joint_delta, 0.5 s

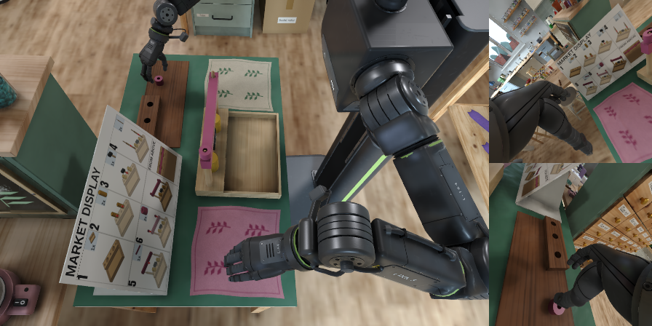R joints 81 43 -107 70 115 -34 -36, 616 -220 855, -1 1 -100, 67 74 0, 54, tips 13 6 104, 20 73 105, 5 73 106, -8 34 55, -18 33 50. L joints -57 65 82 128 85 -80 13, 344 453 1085, 0 0 -100, -100 0 0, 81, tips 13 10 103, 18 -89 104, 3 -90 105, -11 -90 102, -24 -88 86. Torso joints 733. Base. Camera 397 559 1644, -6 -47 -88, -100 6 4

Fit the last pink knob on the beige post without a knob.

R419472560366547488397501t500499501i500500500m500500500r500500500l500500500 L500500500500500499500500 B500500500
